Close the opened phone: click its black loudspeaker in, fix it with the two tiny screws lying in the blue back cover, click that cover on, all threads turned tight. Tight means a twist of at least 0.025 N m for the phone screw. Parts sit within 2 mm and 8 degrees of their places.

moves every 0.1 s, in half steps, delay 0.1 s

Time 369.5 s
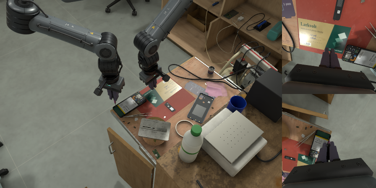C554 R467718403499600500406499533011e401620415 L511728426511599508424514437007e547618462

R499500498
R499500498503500500500
hold
hold
hold
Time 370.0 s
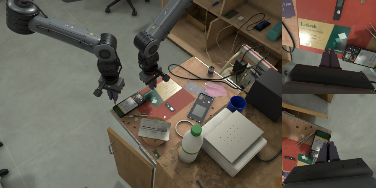C554 R467718403499600501406499533011e401620415 L511728426511599508424514437007e547618462

R500500500499500498500
R500500503497500497500
hold
hold
hold
R502500499500500503500
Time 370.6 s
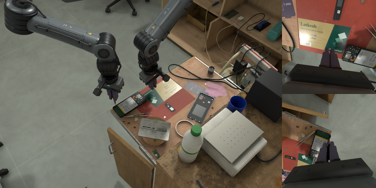C554 R467718403501600500406501533011e400620415 L511728426511599508424514437007e547618462

R502500499
hold
hold
hold
R499500498
R499500498502500499500
